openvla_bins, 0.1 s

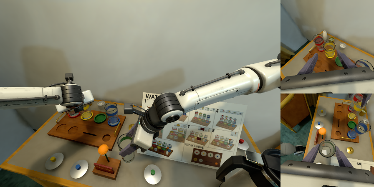R -54 196 463, -48 62 62, 22 -60 77, 67. L -310 61 599, -37 21 90, 84 -34 42, 83. Base. Head -14 38. Camera 589, 0 -79 -61

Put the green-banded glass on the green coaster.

115 116 135 128 131 131 114 122 145 120 124 124 120 141 128 128 128 128 128
